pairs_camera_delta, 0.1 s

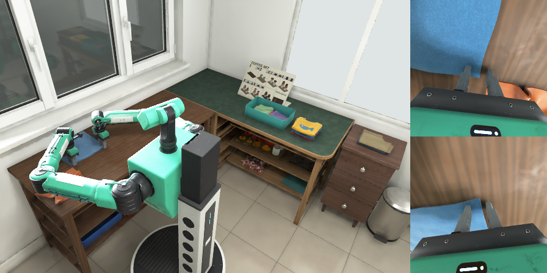R -648 54 1856, -8 79 61, 78 43 -46, 30. L -777 149 1717, -8 79 61, 78 43 -45, 31. Base. Camera 1963, 5 -80 -60

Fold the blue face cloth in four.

R: position x=-1 y=+0 z=+0 | L: position x=+0 y=+0 z=+0 | base forward=+0 left=+0 turn_left=+0.0
